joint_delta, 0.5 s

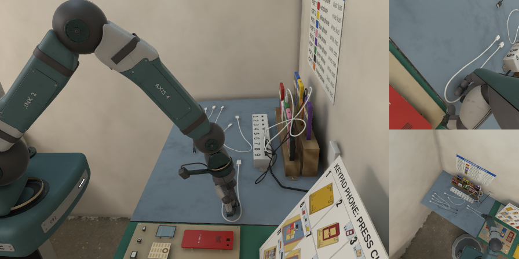R joints -18 38 110 17 -79, 542 129 16, 28 -53 -80, 4 84 -54, 13, tips 18 29 106, 17 70 108, 6 44 74. Torso joints 623. Base. Camera 601 -485 606, -19 87 -46, 98 16 -11

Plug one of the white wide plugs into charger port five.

R509430527521593498t500499501i501496500m500500500 B500500500
